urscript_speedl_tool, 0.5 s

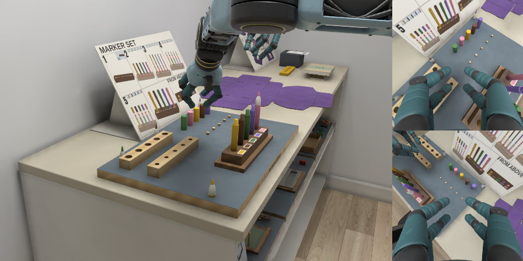R 188 209 1200, -51 84 -17, -32 0 95, 27, tips 19 -22 131, 19 22 131, -19 22 131, -19 -22 131. L 13 293 964, -13 81 57, 97 0 23, 22, tips 19 19 131, 19 -19 131, -19 -19 131, -19 19 131. Base. Camera 456, 1 37 93, 100 -3 0

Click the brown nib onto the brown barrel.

speedl(in_tool([0.000, 0.000, 0.000, 0.00, 0.00, 0.00]), a=5) # right
rq_move(193) # right
set_thumb([0.000, 0.000, 0.000]) # right
set_index([0.000, 0.000, 0.000]) # right
set_middle([0.000, 0.000, 0.000]) # right
set_ring([0.000, 0.000, 0.000]) # right
speedl(in_tool([0.066, -0.133, 0.136, 0.14, 0.08, -0.20]), a=5) # left
rq_move(209) # left
set_thumb([0.000, -0.002, 0.000]) # left
set_index([0.000, 0.000, 0.000]) # left
set_middle([0.000, 0.003, 0.000]) # left
set_ring([0.000, -0.003, 0.000]) # left
set_base([0.000, 0.000, 0.000])
